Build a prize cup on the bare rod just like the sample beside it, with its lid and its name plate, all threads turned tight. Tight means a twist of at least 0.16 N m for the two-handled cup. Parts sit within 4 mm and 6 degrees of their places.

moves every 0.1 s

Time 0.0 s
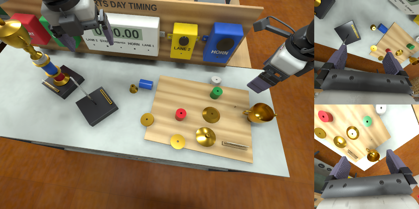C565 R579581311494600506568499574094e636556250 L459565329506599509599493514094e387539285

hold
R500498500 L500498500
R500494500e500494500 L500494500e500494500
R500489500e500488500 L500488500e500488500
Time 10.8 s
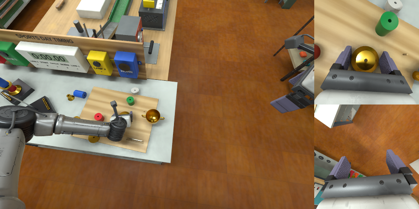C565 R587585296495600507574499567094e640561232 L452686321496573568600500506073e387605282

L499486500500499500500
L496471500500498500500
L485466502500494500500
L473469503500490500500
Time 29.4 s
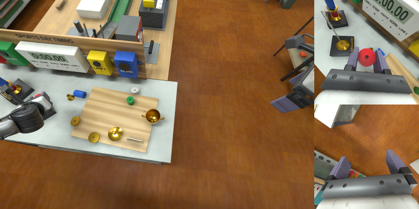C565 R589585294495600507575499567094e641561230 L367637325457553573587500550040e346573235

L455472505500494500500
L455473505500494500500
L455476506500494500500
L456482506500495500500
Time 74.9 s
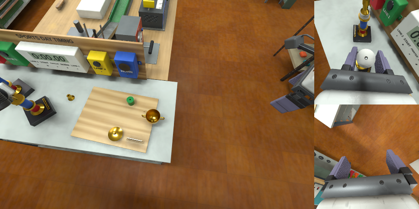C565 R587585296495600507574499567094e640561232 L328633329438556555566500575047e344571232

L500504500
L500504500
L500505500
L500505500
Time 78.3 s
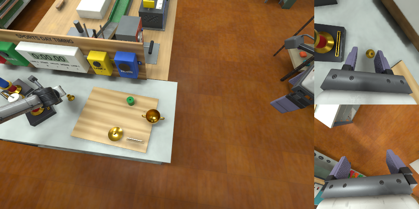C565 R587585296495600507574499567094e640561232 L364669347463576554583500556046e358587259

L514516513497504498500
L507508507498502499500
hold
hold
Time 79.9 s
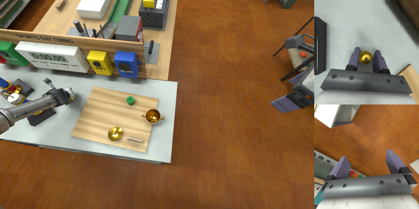C565 R587585296495600507574499567094e640561232 L366684352466578552584500554036e366595268

hold
hold
hold
hold
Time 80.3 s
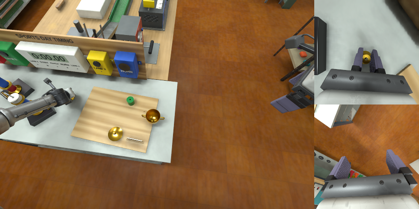C565 R587585296495600507574499567094e640561232 L366684352466578552584500554020e366595268

L500497500
L500484500
L498470499
L493461496500499500500
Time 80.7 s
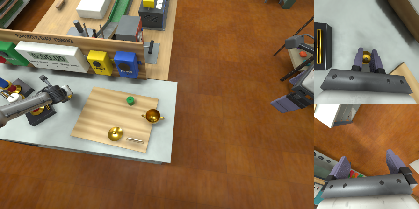C565 R587585296495600507574499567094e640561232 L365675352466578552584500554020e363591266

L488458493500498500500
L482455489500496500500
L478454487500495500500
L475453486500495500500
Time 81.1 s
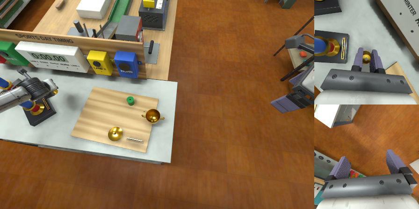C565 R587585296495600507574499567094e640561232 L357655347463578550581500559020e355581256

L475453485500495500500
L476452485500495500500
L475453485500495500500
L473457485500495500500
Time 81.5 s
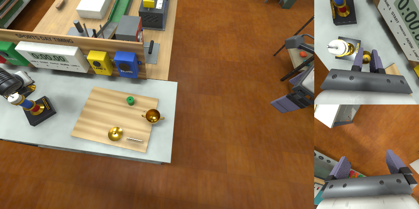C565 R587585296495600507574499567094e640561232 L346634340460578548576500565020e348573244

L471464483500496500500
L470477482
L469489482500498500500
L472499484
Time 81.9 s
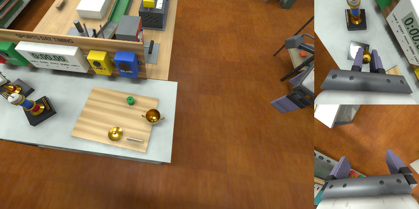C565 R589585294495600507575499567094e641561230 L336626335459578546574500567020e346569234

L477503487
L487503493
hold
hold
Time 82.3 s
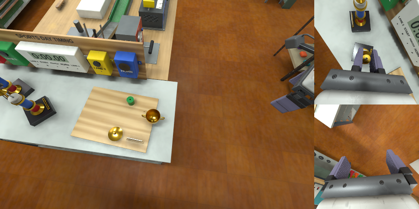C565 R587585296495600507574499567094e640561232 L328627330458578546574500568020e344569230

L500500500
hold
L500502500
L500504501
L500505500
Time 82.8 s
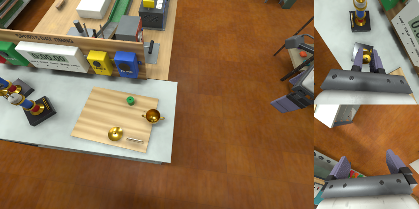C565 R587585296495600507574499567094e640561232 L328627330458578546574500568020e344569230

L500505500
L500505500
L500505500
L500505500
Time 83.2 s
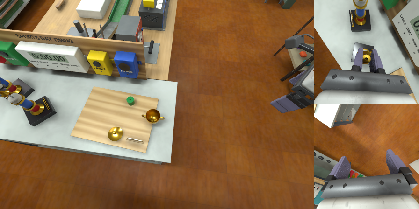C565 R587585296495600507574499567094e640561232 L328630330458578546574500568020e344569231

L500505500
L500504500
L500504500
L500505500
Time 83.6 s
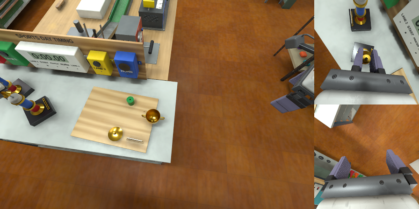C565 R587585296495600507574499567094e640561232 L328632330458578546574500568020e344570231

L500505500
L500505500
L500505500
hold
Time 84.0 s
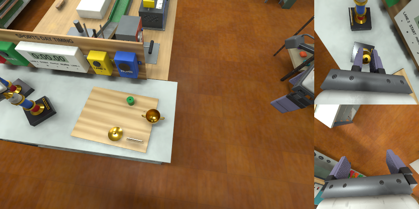C565 R587585296495600507574499567094e640561232 L328634330458578546574500568020e344570232

hold
hold
L500505500
L500511500
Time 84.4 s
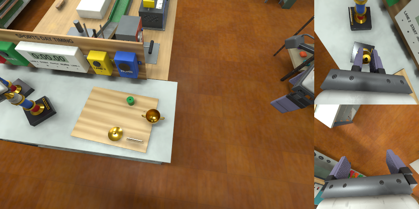C565 R587585296495600507574499567094e640561232 L328636330458578546574500568020e345570232

L501512500
L500510500500500500518
L500506500
hold
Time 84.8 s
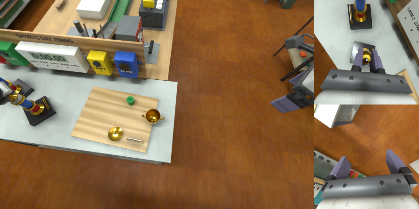C565 R587585296495600507574499567094e640561232 L328639330458578546574500568021e345571234

hold
hold
hold
hold
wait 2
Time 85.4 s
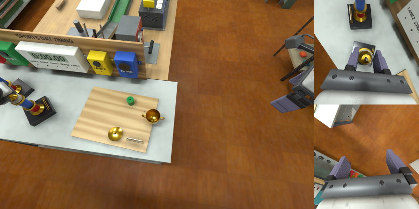C565 R587585296495600507574499567094e640561232 L328639330458578546574500568038e345571234

L510491489
L522482478500500500540
L534483475499498498540
L544488480499495496540
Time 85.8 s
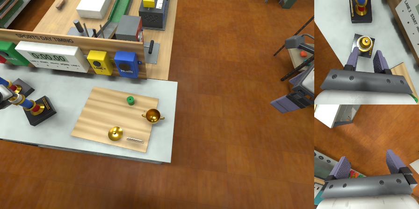C565 R589585294495600507575499566094e641561231 L341633323459579545573499569045e344569227

L551498488499492495540
L553507494498489494540
L555511497498489493500
L555511498498489493500e506507529
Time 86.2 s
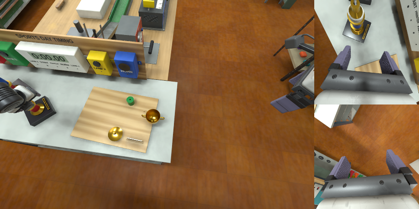C565 R587585296495600507574499567094e640561232 L362636318460584536560494580081e344570232

L555512498498489493500e508505534
L554511498498489493500
L554510498498489493500
L554511497498488492500
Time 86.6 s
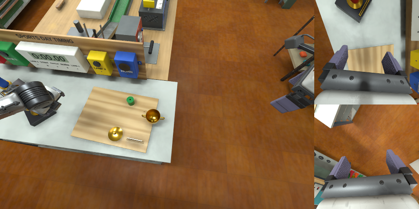C565 R587585296495600507574499567094e640561232 L386641317463589527545491589090e349573246

L555511498498489492500
L554511498498489493500
L554511498498489493500
L554511498498489493500e525511536
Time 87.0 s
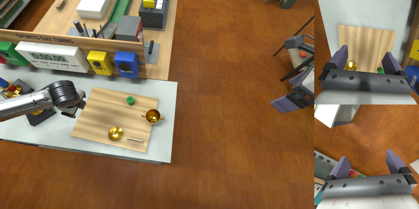C565 R587585296495600507574499567094e640561232 L410645316469593519528490596090e358579262

L555511497498489493500
L555510498498489493500
L554511498498489493500
L554511498498489493500
